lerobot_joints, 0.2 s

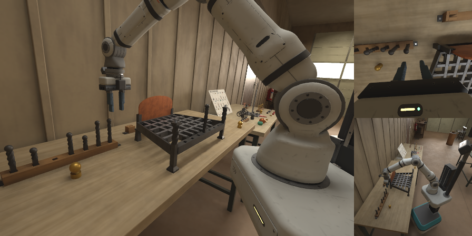R joints 26 38 86 0 57 9, 598 -267 178, -2 0 -100, -57 -82 1, 36. Torso joints 511. Base. Camera 339 382 329, 2 -97 -26, -100 -4 7
{"j1.pos": 26.3, "j2.pos": 37.6, "j3.pos": 85.9, "j4.pos": -0.4, "j5.pos": 57.4, "j6.pos": 8.9, "grip.pos": 32, "t1.pos": 510.9, "forward.pos": 0.0, "left.pos": 0.0, "turn_left.pos": 0.0}

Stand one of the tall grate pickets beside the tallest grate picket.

{"j1.pos": 25.0, "j2.pos": 42.8, "j3.pos": 81.9, "j4.pos": -0.1, "j5.pos": 55.8, "j6.pos": 10.1, "grip.pos": 32, "t1.pos": 510.9, "forward.pos": 0.0, "left.pos": 0.0, "turn_left.pos": 0.0}
